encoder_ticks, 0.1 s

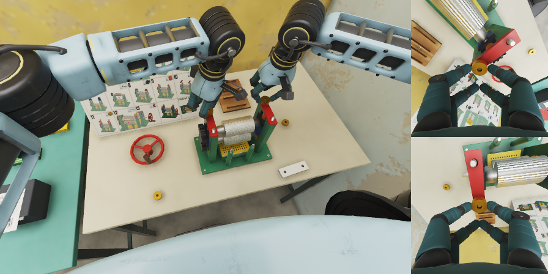R joints 82 68 -83 118 -101 86 146, 456 -275 227, 17 -2 -99, 11 99 0, 22, tips 17 -19 131, 19 19 131, -19 6 128, -19 -6 128. L joints 92 -7 -94 73 -95 93 -144, 451 -92 228, 11 13 -99, -72 69 0, 26, tips 19 21 130, 19 -21 131, -19 -8 126, -19 8 127. Torso joints 768. Base. Camera 118 -19 651, 48 -11 -87, -23 -97 0
2980,2825,1105,3390,897,3022,3709,22,17,-19,131,19,19,131,-19,6,128,-19,-6,128,3091,1972,983,2877,964,3101,407,26,19,21,130,19,-21,131,-19,-8,126,-19,8,127,768,0,0,2048

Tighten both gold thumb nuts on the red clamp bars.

2984,2829,1108,3394,901,3028,3714,29,17,-23,131,19,24,131,-19,10,128,-19,-10,128,3094,1964,990,2859,980,3126,526,36,19,27,131,19,-26,131,-19,-21,130,-19,21,131,768,0,0,2048
